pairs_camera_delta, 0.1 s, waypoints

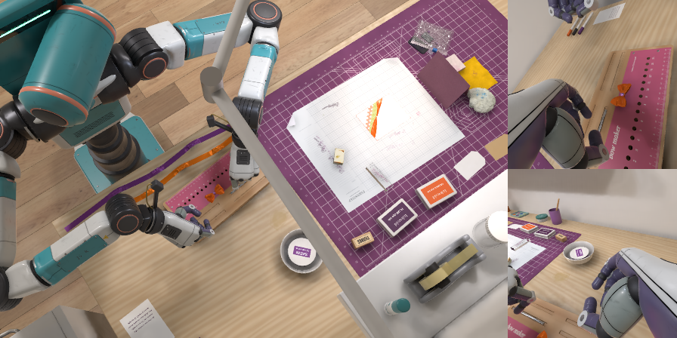R -125 121 1252, 41 -21 89, 71 68 -17, 1, tips 17 33 104, 18 62 104, 6 36 87, -9 32 78, -18 32 70. L -47 9 1368, -6 21 97, 2 -98 22, 5, tips 18 -30 103, 18 -66 105, 7 -35 85, -8 -31 76, -18 -32 67. Camera 1372, 0 -33 -94

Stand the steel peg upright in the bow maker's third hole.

R: position x=+0 y=+0 z=+0 rotation rx=-0.1 ry=-0.2 rz=+0.1 grip=-1 thumb thumb_x=+1 thumb_y=+0 thumb_z=-1 index index_x=+0 index_y=+0 index_z=+0 middle middle_x=+1 middle_y=+0 middle_z=+0 ring ring_x=+1 ring_y=+0 ring_z=-1 little little_x=+0 little_y=+1 little_z=+0 | L: position x=+36 y=-27 z=-2 rotation rx=-11.9 ry=+5.5 rz=+1.6 grip=+2 thumb thumb_x=+0 thumb_y=+2 thumb_z=+0 index index_x=+0 index_y=-1 index_z=+0 middle middle_x=+0 middle_y=-1 middle_z=+2 ring ring_x=+0 ring_y=+0 ring_z=+2 little little_x=+0 little_y=+0 little_z=+3
